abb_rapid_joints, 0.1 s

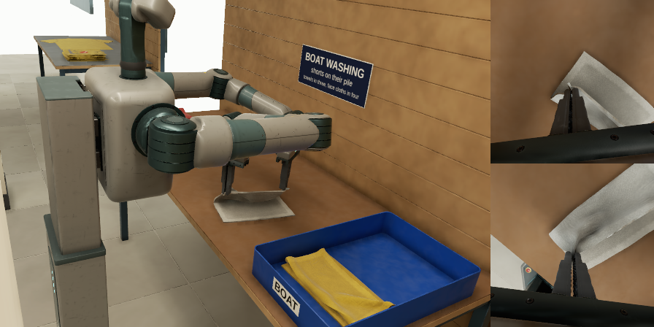R joints 87 -3 -104 106 -98 75 -106, 423 148 893, 0 6 -100, 58 -81 -4, 5. L joints 86 24 -100 89 85 -82 12, 645 113 893, 1 6 -100, -81 -58 -4, 2. Torso joints 741. Base. Camera -241 -1088 1611, 47 79 -40, 87 -48 8
T_ROB_R: MoveAbsJ [87.3,-2.6,-103.6,105.8,-98.1,74.8,-105.7], vmax, fine, tool0;
T_ROB_R: g_MoveTo 4.7;
T_ROB_L: MoveAbsJ [86.2,23.6,-100.1,88.8,84.6,-81.6,12.0], vmax, fine, tool0;
T_ROB_L: g_MoveTo 2.3;
Set_torso [740.7];
Set_base [0.0,0.0,0.0];

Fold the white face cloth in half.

T_ROB_R: MoveAbsJ [85.9,-0.1,-104.8,108.3,-100.7,73.0,-105.1], vmax, fine, tool0;
T_ROB_R: g_MoveTo 3.0;
T_ROB_L: MoveAbsJ [85.2,21.3,-100.7,87.6,83.4,-81.5,13.5], vmax, fine, tool0;
T_ROB_L: g_MoveTo 2.2;
Set_base [0.0,0.1,0.0];
